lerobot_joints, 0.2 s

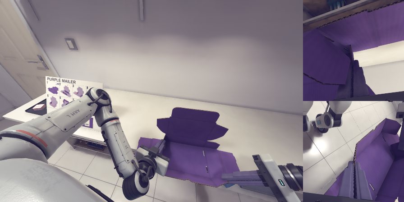R joints 34 55 -43 97 105 -78 52, 397 -173 51, -15 70 -70, 50 67 55, 2. L joints 76 24 -131 130 -4 -101 125, 430 112 50, 87 -1 -49, 2 100 0, 2. Torso joints 369. Base. Head 26 38. Camera 147 38 551, 71 35 -62, 44 -90 0
{"right_j1.pos": 33.7, "right_j2.pos": 54.5, "right_j3.pos": -43.3, "right_j4.pos": 97.0, "right_j5.pos": 105.0, "right_j6.pos": -77.9, "right_j7.pos": 51.5, "right_grip.pos": 2, "left_j1.pos": 76.4, "left_j2.pos": 24.4, "left_j3.pos": -131.2, "left_j4.pos": 130.0, "left_j5.pos": -3.8, "left_j6.pos": -100.6, "left_j7.pos": 125.5, "left_grip.pos": 1, "t1.pos": 368.9, "forward.pos": 0.0, "left.pos": 0.0, "turn_left.pos": 0.0, "pan.pos": 26.0, "tilt.pos": 38.1}

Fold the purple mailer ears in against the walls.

{"right_j1.pos": 33.8, "right_j2.pos": 54.2, "right_j3.pos": -43.4, "right_j4.pos": 96.8, "right_j5.pos": 104.7, "right_j6.pos": -77.6, "right_j7.pos": 51.7, "right_grip.pos": 0, "left_j1.pos": 76.3, "left_j2.pos": 24.7, "left_j3.pos": -131.2, "left_j4.pos": 130.0, "left_j5.pos": -3.7, "left_j6.pos": -99.9, "left_j7.pos": 125.8, "left_grip.pos": 0, "t1.pos": 368.7, "forward.pos": 0.0, "left.pos": 0.0, "turn_left.pos": 0.0, "pan.pos": 26.0, "tilt.pos": 38.1}
